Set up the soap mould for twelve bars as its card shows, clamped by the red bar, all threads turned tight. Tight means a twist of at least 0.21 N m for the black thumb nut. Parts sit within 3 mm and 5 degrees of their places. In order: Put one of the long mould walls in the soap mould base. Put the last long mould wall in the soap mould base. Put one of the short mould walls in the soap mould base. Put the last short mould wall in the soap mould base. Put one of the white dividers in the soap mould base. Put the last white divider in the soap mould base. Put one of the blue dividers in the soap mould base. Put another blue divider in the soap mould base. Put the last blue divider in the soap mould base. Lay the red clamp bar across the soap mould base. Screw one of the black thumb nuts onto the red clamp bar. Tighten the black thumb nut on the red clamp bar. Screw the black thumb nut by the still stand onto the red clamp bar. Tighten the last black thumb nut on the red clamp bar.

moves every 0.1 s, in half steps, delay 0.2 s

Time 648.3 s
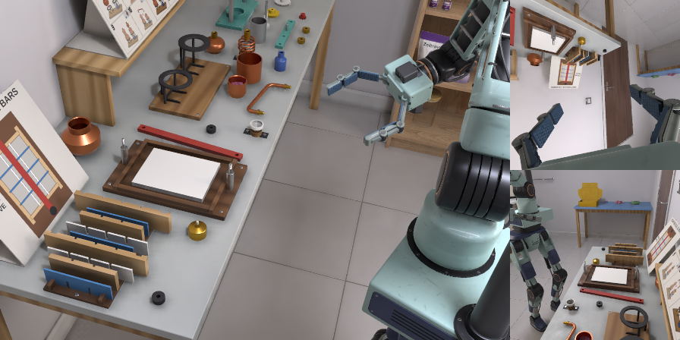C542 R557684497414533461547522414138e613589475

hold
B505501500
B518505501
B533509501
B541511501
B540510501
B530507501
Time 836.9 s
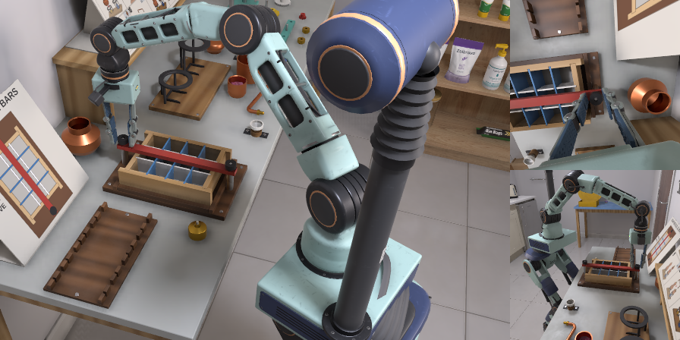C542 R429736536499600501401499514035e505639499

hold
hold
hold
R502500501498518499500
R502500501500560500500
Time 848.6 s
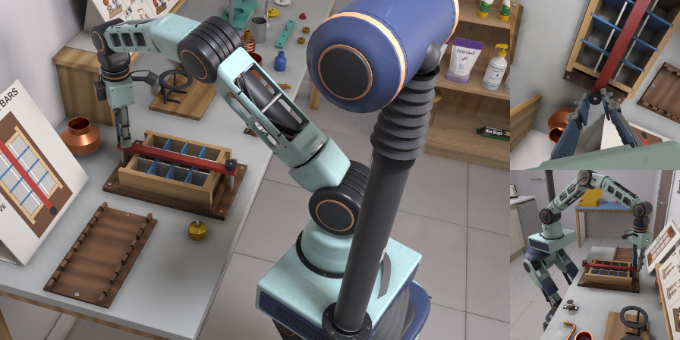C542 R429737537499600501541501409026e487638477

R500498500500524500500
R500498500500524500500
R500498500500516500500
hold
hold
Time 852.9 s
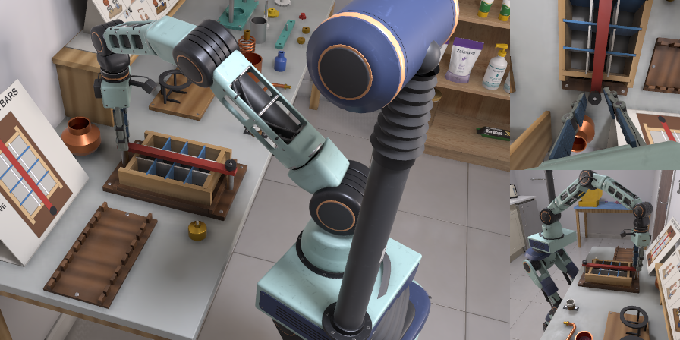C542 R429737536499600501509501400040e486639475

R505434498
R511420492
R519414485
R525418479
R521436482
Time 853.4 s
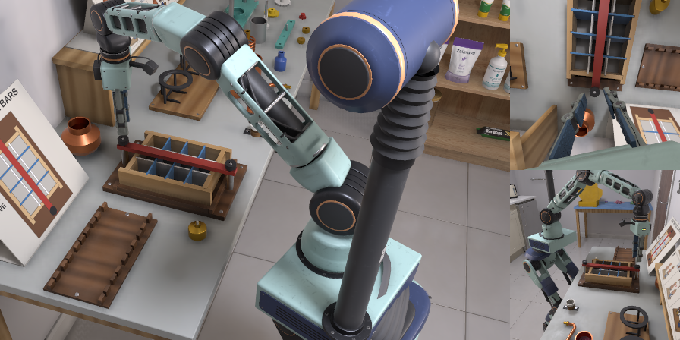C542 R431720535499600502509502400040e491631471

R516456488
R507480495
hold
hold
hold
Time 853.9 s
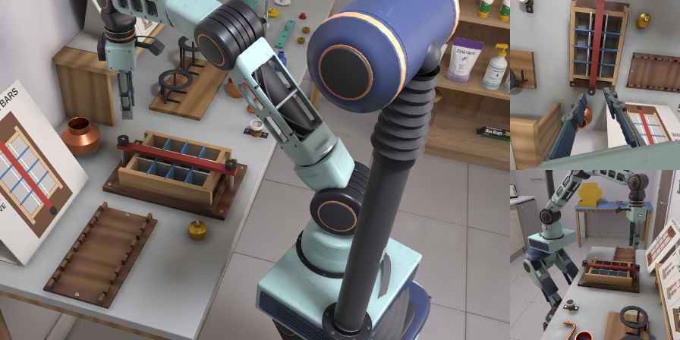C542 R435709532499600502509502400040e496626468

hold
hold
hold
hold
hold
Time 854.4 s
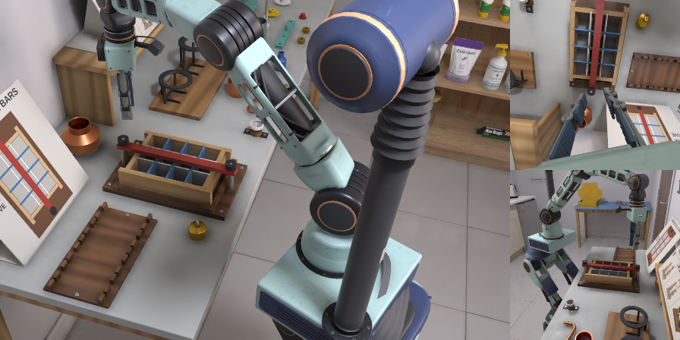C542 R435709532500600501509501400040e495626468

hold
hold
hold
hold
hold
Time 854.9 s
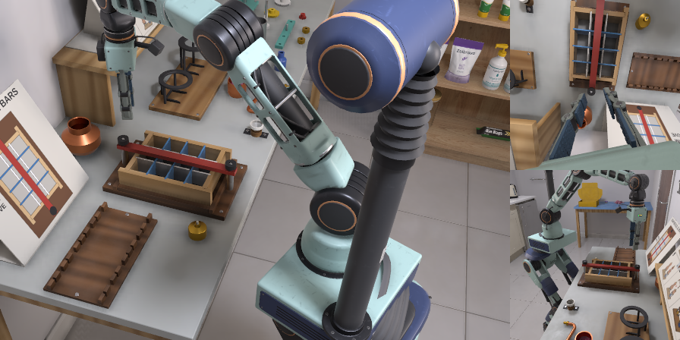C542 R435709532500600501509501400040e495626468

done
